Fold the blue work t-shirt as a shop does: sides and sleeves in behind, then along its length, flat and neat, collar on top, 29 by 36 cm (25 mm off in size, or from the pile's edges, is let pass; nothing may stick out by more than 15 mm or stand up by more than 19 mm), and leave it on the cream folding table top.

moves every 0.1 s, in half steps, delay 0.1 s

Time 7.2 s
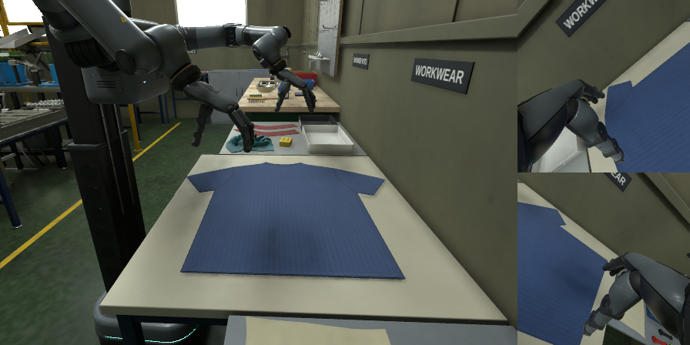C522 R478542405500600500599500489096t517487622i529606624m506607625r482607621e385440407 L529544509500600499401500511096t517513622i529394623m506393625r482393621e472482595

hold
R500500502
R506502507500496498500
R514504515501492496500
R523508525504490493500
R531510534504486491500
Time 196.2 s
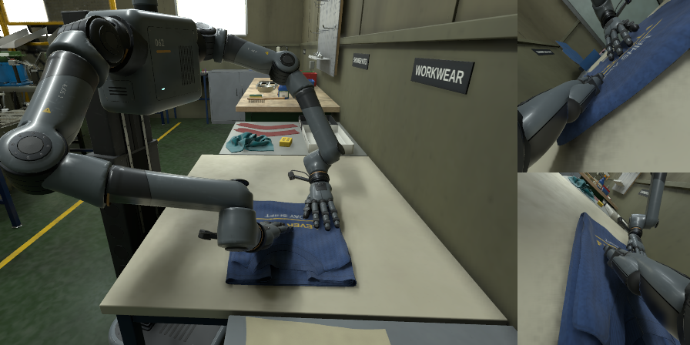C522 R501617399512598516543480588028t558603574i533643596m506653601r478645597e409536361 L543620440505593465507535593029t558397574i533356595m506346601r478356597e521511520

L523504509m500502501
L525504508t501500500m500502502
Rm500499502 L524506507502498501500i500502503m500502502
L522504507
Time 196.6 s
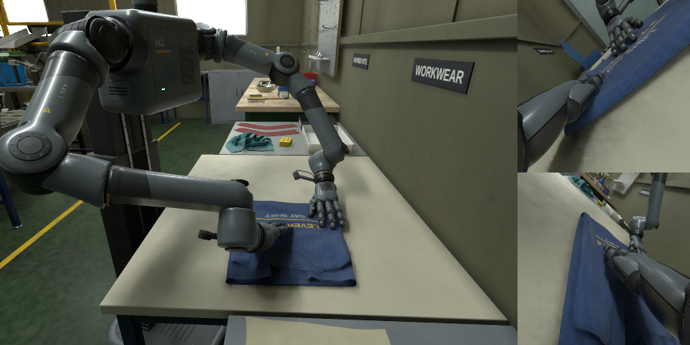C522 R501617399512598516544480588028t558603574i533643596m506653601r478645597e409536361 L547620441504593464507536593029t558397574i533356595m506346600r478356597e520512519

L520504507i500503504
Rm500498502 L520504506t499499500m500503503
Rm500499501 L518506506
Rm500499501 L518506506i499504503m500502503
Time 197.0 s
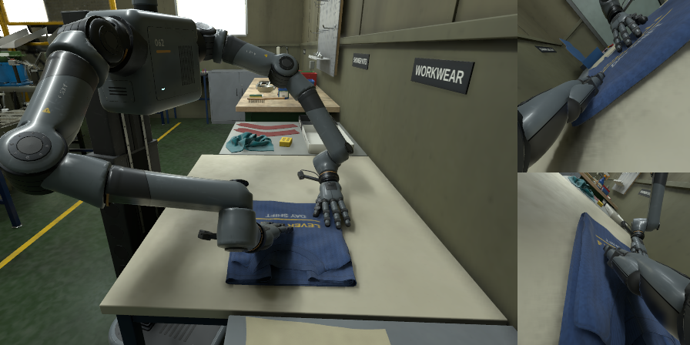C522 R501617399512598516544480588028t558603574i533643596m506653602r478645597e409536361 L551620442503593464506536593029t559397574i533356595m506347601r478356597e520514517

Rm500498501 L515506505t496498500
L515504505i499505504
L516504506502498500500t500500499i499505505
L516506506t499500500i499505506m500499499
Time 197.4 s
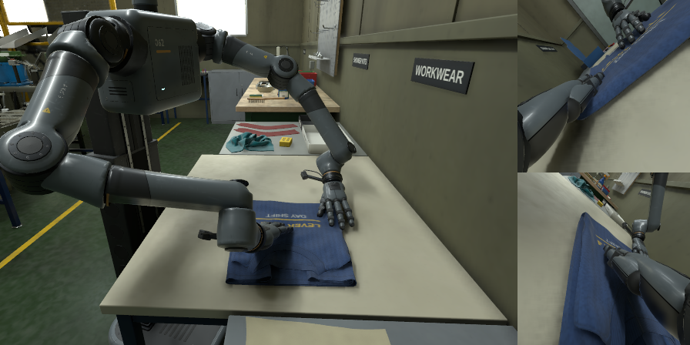C522 R501617399512598516544480588028t558603574i533643596m506653601r478645597e409536361 L554621443503593464506536593027t558396574i533357595m506348603r478356597e519515516

L514506505i499505506
Rm500499502 L512504505m500499498
L512504505
L509506504i499504505
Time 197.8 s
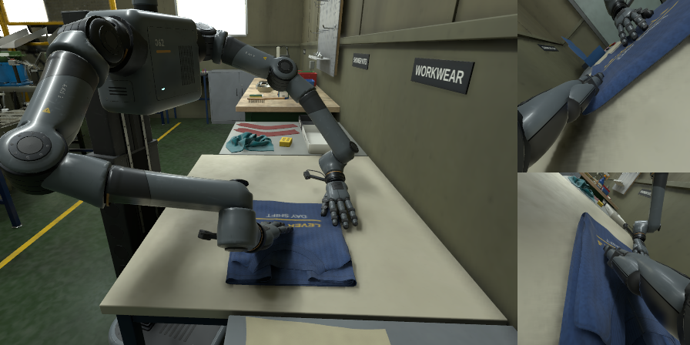C522 R501617399512598516544480588028t558603574i533643596m506653601r478645597e409536361 L556621443504593463506537593027t557397574i533358596m506348602r478356597e519516515

hold
hold
L505504503
R500500500
R500488500 Lt500500501
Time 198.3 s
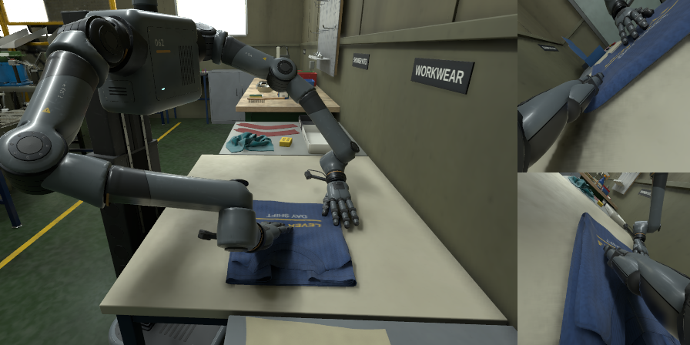C522 R501617399512598516544480588028t558603574i533643596m506653601r478645597e409536361 L557621443503593463506537593028t557397574i533357596m506348601r478356597e518516514

R502476500498498500500 Li499505506
R502470500
R502470500498500500500m500501499 L503502503
R500474498 L503490503504498501500t501500500
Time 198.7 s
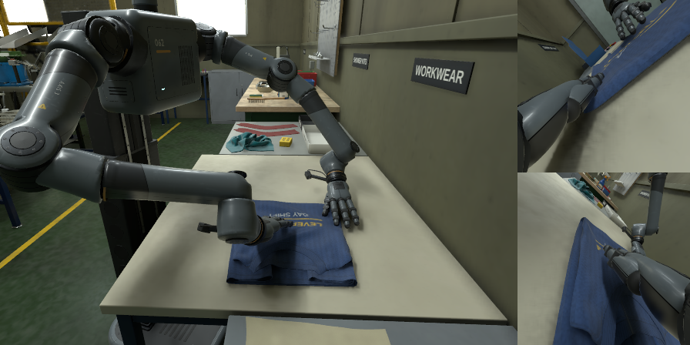C522 R501612398512598515543481588027t558603574i533642597m506652603r478645597e408534359 L557621444503593463506537593028t558397574i533357597m506348601r478356597e518516514

R501478498498500500500 L505476503506498501500
R501480496499502502500 L502466501508500500500t502500499i500503503
R501480494499504502500 L502464501t500499500i500501500
R500482490499506502500 L501466504504500499500i500498498
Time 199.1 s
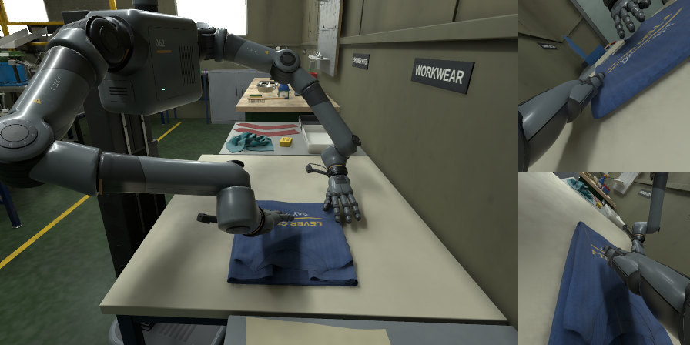C522 R501607398510598514544483588028t558603574i533642597m506653602r478645597e407531357 L558615444504594467506533594026t560397574i533362601m506347601r478356597e521510516

R501482487499506502500 L499470506506498501500t501500500i500496496
R502482483500506500500 L500472508506498501500i500496496
R503484479500506500500 L498474511507496502500
R502484475499506502500 L495476515505494503500
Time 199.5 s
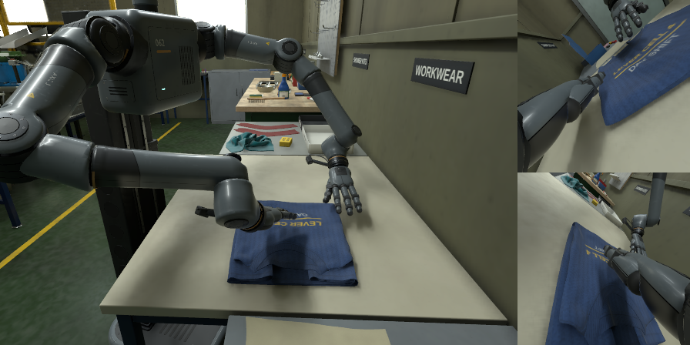C522 R502603394510599513549484586028t558603574i533642597m506653602r478645597e405529356 L558609446504596471505529596028t561398574i533358597m506347601r478356597e523501518

R504484472499506502500 L493476520505496503500t498499500
R505484470499506502500 L489476529507496502500t497499500
R504486466499506502500 L486476536507494502500
R505486462500506500500 L483478541507496502500t499500500
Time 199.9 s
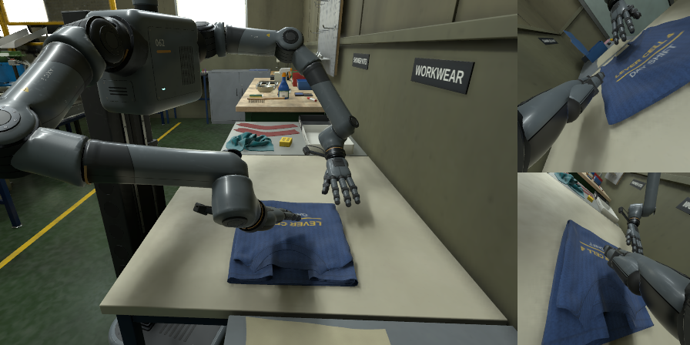C522 R502599388509599511553486584028t558603574i533642597m506653602r478645597e405526354 L556604451503597475500525597028t559397574i533357597m506347601r478356597e524493522

R507486459500506500500 L482478545507496502500
R506488457499506502500 L481480550504494501500
R505488453499506502500 L478480555505496503500
R509488453498506500500e504484493 L475482559507496502500
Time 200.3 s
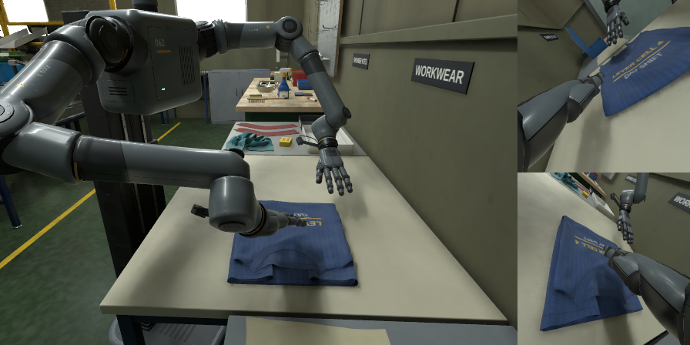C522 R503597378509599510557487581028t558603574i533642597m506653602r478645597e404524353 L552599462504598479496521598028t558397574i533357597m506347601r478356597e523485530

R508490449499506502500 L474482564507496502500
R507492445499506502500 L471484569507496502500
R509494442498506500500 L470484573507496502500
R510494440498506500500 L467486578507494502500
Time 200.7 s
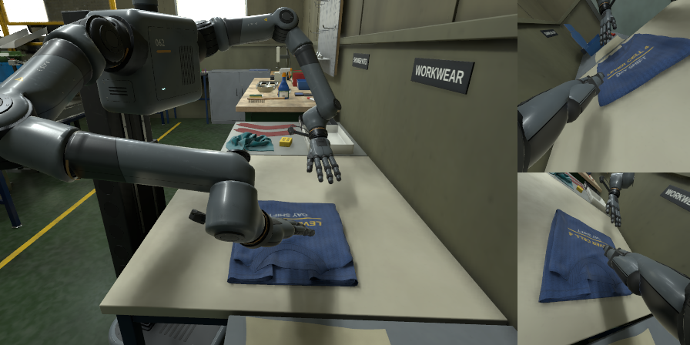C522 R505595367508599509561488579028t558603574i533642597m506653602r478645597e406521352 L546595477503599484493516598028t558397574i533357597m506347601r478356597e520477540

R510494440499506502500 L466488582505494503500
R510496438499506502500 L465490585505496503500
R510498438499506502500 L466492580507496504500
R505500462 L479496550
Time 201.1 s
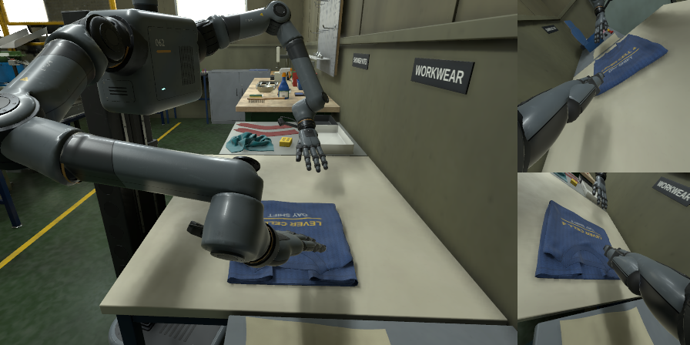C522 R507594353507599508564489576028t558603574i533642597m506653602r478645597e409522352 L539593495502599488488512599028t558397574i533357597m506347601r478356597e514470552

R503500487500502500500 L494500516
hold
R500500500
hold
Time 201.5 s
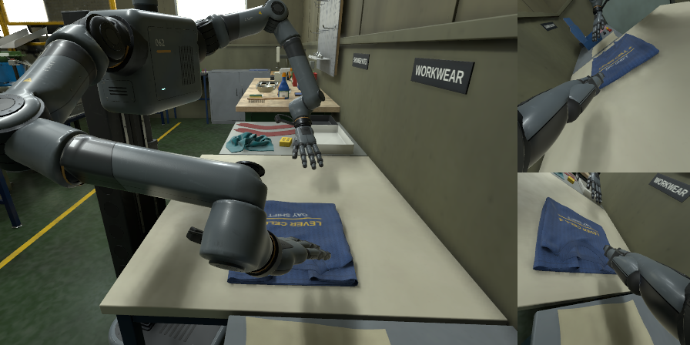C522 R508594350507599508565489575028t558603574i533642597m506653602r478645597e411522352 L537592499501599490488510599028t558397574i533357597m506347601r478356597e512468555

R498492500e500488498 L500492500e501490496
R498480500e500476498 L500478500e501478498
R500464500e500464500 L500466500e500466500
R500454500e498458500 L500456500e500456500
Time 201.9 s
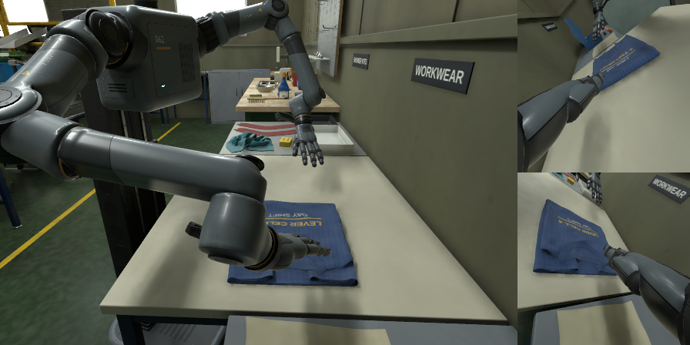C522 R508590350507599508565489575028t558603574i533642597m506653602r478645597e411519352 L537589499501599490488510599028t558397574i533357597m506347601r478356597e512466555

R500446500e498452499 L499446502e496446499
R500452500e498454499 L498450500e498452500
R500456500e498458500 L500456500e500456500
R500458500e498458500 L500460500e500458500
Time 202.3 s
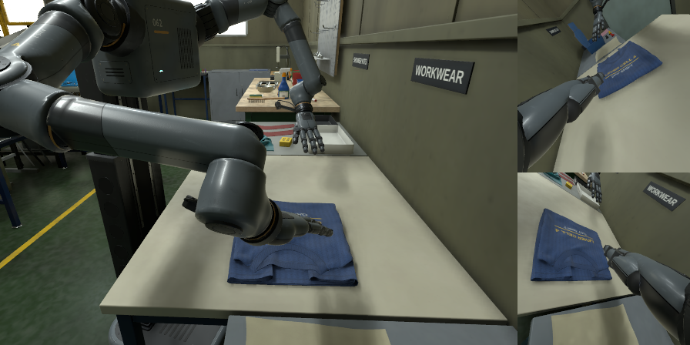C522 R508579350507599508565490575028t558603574i533642597m506653602r478645597e411509352 L537578499501599490488510599028t558397574i533357597m506347601r478356597e512455555

R500460500e500458500 L502460500e500460500
R500462500e500460500 L500462500e502462500
R500460500e500460500 L500460500e500460500
R500460500e500462500 L498460500e500460500
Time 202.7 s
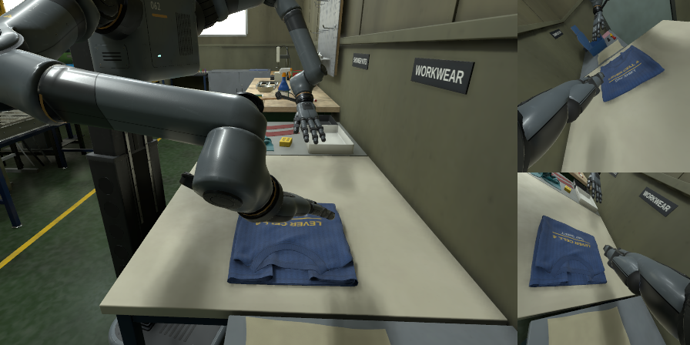C522 R508570350507599508565490575028t558603574i533642597m506653602r478645597e411500352 L537569499501599490488510599028t558397574i533357597m506347601r478356597e512446555

R500462500e498462500 L500462500e500462500
R499464502e498464500 L500464500e502464500
R500470500e500466502 L500470500e504470499
R500482500e503476503 L500484500e504482499
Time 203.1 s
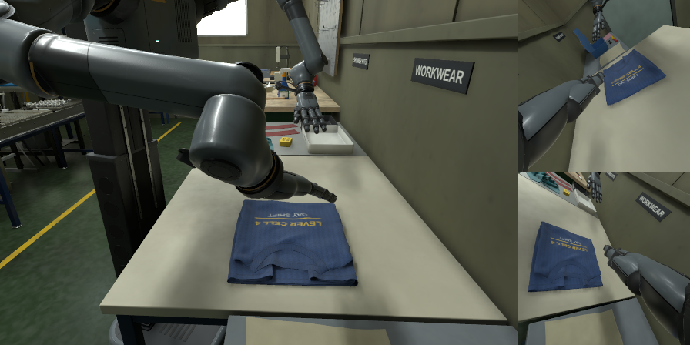C522 R508562350507599508565489575028t558603574i533642597m506653602r478645597e411492352 L537561499501599490488510599028t558397574i533357597m506347601r478356597e512438555

Re502490501 Le502494500
hold
hold
hold
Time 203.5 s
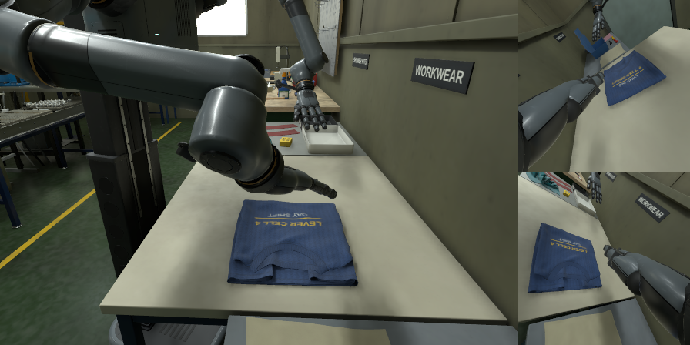C522 R508561350507599508565490575028t558603574i533642597m506653602r478645597e411489352 L537560499501599490488510599028t558397574i533357597m506347601r478356597e513436555

hold
Lt503502501i500502501
R500500500 Lt518518511i499509510m500506506r500502502
Lt521546529i498518517m500519515r501511510
Lt500574544i497527521m500535521r502520517
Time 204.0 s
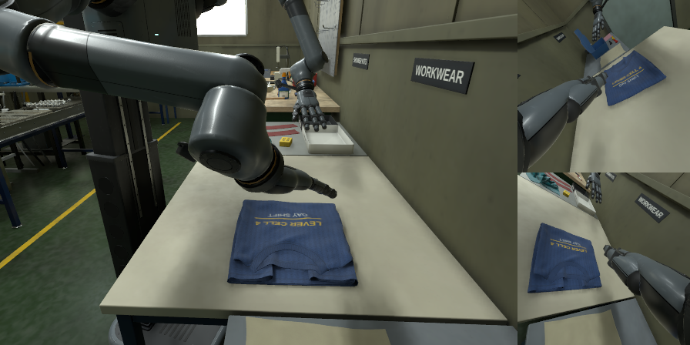C522 R508561350507599508565490575028t558603574i533642597m506653602r478645597e411489352 L537560499501599490488510599033t569406579i533362602m506351605r478357598e512436555

Lt458589540i497526517m500532514r503526518
Lt444572522i498519510m500525508r502520512
Lm500513503r502516507
Lt480521497r501510504
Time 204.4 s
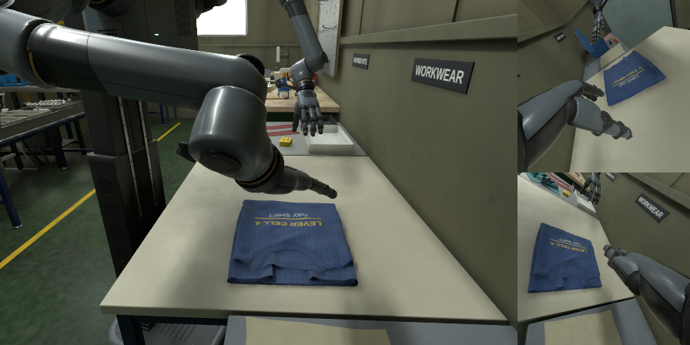C522 R508561350507599508565490575028t558603574i533642597m506653602r478645597e411489352 L537560499501599490488510599093t533500625i529392623m506389623r481385618e512436555

Lt489508497
hold
Rt501500500 Lr500501500
Rt512491505i499495506m500497503r500499501
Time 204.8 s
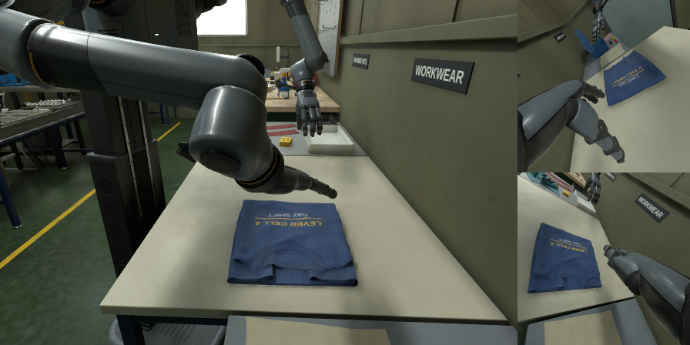C522 R508561350507599508565490575028t558603574i533642597m506653602r478645597e411489352 L537560499501599490488510599096t518513622i529394623m506393625r482392621e512436555

Rt523465522i498485515m500487512r501493507
Rt512436539i497476520m500473518r502483514
Rt476414544i497470520m500466516r503470520
Rt442420529m500471511r503472516
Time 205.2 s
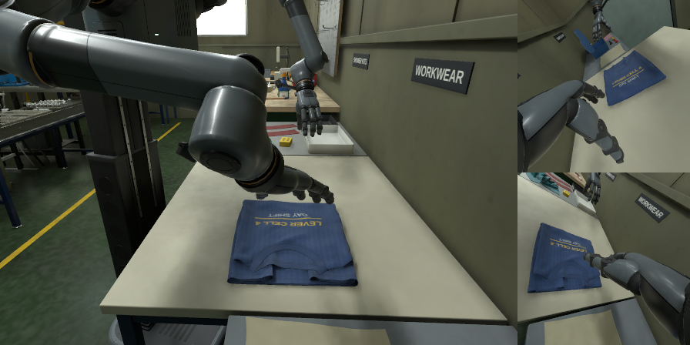C522 R508561350507599508565490575053t578559603i531624614m506633617r479632608e411489352 L537560499501599490488510599096t517513622i529394623m506393625r482393621e512436555

Rt449446511i499487506m500482505
Rm500491502r501491503
Rt487487497
Rt493494498m500498500
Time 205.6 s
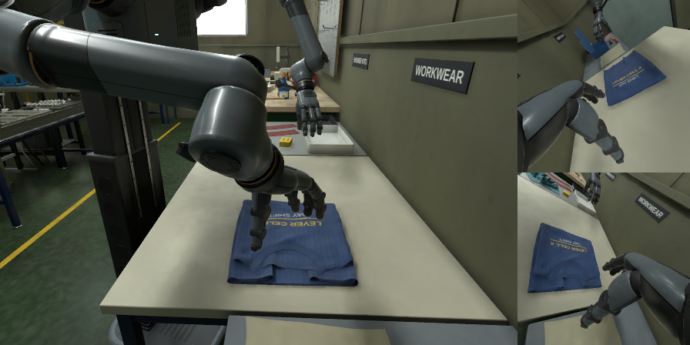C522 R508561350507599508565490575096t523492624i529606623m506608624r482608621e411489352 L537560499501599490488510599096t517513622i529394623m506393625r482393621e512436555

hold
hold
hold
hold
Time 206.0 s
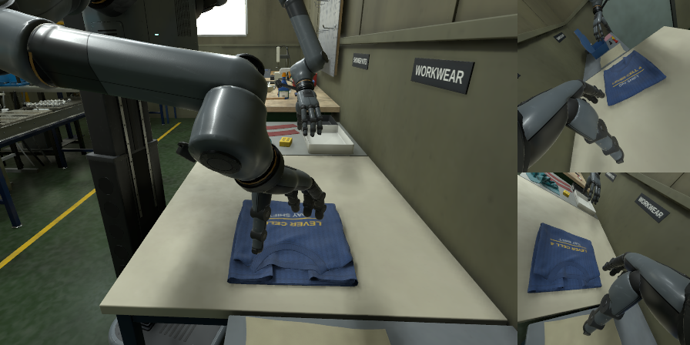C522 R508561350507599508565490575096t517487622i529606623m506607624r482607621e411489352 L537560499501599490488510599096t517513622i529394623m506393625r482393621e512436555

hold
hold
hold
hold
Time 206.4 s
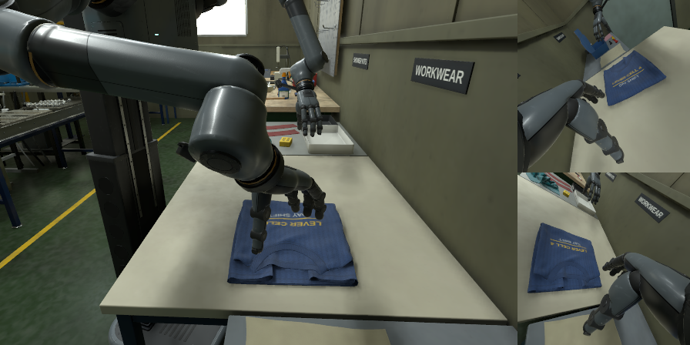C522 R508561350507599508565490575096t517487622i529606623m506607624r482607621e411489352 L537560499501599490488510599096t517513622i529394623m506393625r482393621e512436555

hold
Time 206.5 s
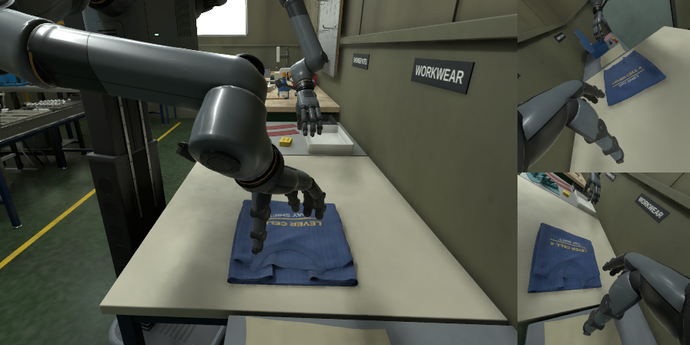C522 R508561350507599508565490575096t517487622i529606623m506607624r482607621e411489352 L537560499501599490488510599096t517513622i529394623m506393625r482393621e512436555

hold
hold
hold
hold
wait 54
done
